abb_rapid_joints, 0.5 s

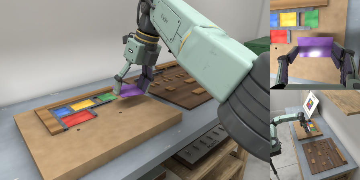R joints -95 99 66 118 87 97 -25, 614 269 89, 27 19 -94, 3 -98 -19, 87. Torso joints 598. Base. Camera 174 593 313, 73 -57 -39, -62 -78 -3
MoveAbsJ [-94.6,99.2,65.9,117.8,87.1,96.9,-24.9], vmax, fine, tool0;
g_MoveTo 86.9;
Set_torso [597.7];
Set_base [0.0,0.0,0.0];

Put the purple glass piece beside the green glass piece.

MoveAbsJ [-95.3,98.6,67.9,114.3,90.2,95.5,-20.6], vmax, fine, tool0;
g_MoveTo 77.5;
Set_base [-0.1,0.1,0.0];
